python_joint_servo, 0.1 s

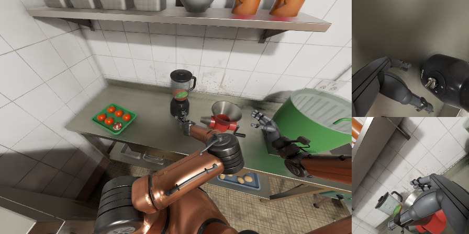R joints 24 28 -5 123 -74 -73 114, 492 -180 1254, 21 97 15, 98 -20 -9, 81, tips 13 -10 103, 18 89 104, 3 90 105, -11 90 102. L joints -52 93 -64 105 -25 -15 -108, 591 171 995, 96 22 -15, 21 -27 94, 81, tips 13 11 103, 20 -89 104, 5 -90 105, -8 -34 55. Torso joints 265. Camera 53 27 1651, 61 23 -75, 35 -94 0
right.servo_j([0.411, 0.481, -0.080, 2.141, -1.296, -1.267, 1.981])
right.gripper.move(0.081)
right.move_thumb(0.013, -0.010, 0.103)
right.move_index(0.018, 0.089, 0.104)
right.move_middle(0.003, 0.090, 0.105)
right.move_ring(-0.011, 0.090, 0.102)
left.servo_j([-0.914, 1.616, -1.125, 1.832, -0.429, -0.262, -1.888])
left.gripper.move(0.081)
left.move_thumb(0.013, 0.011, 0.103)
left.move_index(0.020, -0.089, 0.104)
left.move_middle(0.005, -0.090, 0.105)
left.move_ring(-0.008, -0.034, 0.055)
torso.move(0.265)

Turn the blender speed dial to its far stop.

finish()
